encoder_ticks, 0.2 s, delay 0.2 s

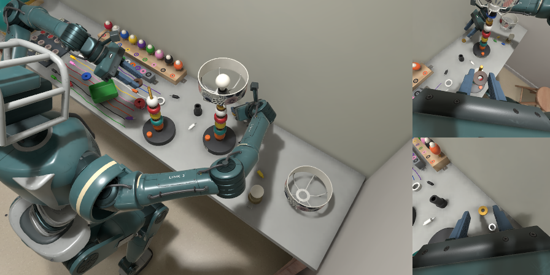R joints 105 52 -123 71 -31 47 -67, 614 -285 77, 38 60 -70, 85 -53 0, 51. L joints 116 34 -78 122 -81 61 34, 359 -37 295, 33 -63 -71, -89 -46 0, 31. Torso joints 245. Base. Camera -42 -616 1026, 42 32 -85, 60 -80 -1
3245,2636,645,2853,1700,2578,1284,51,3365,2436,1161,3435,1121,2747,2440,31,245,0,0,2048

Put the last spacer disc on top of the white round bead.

3230,2629,644,2855,1695,2557,1291,51,3364,2437,1161,3435,1120,2747,2440,25,245,0,0,2048
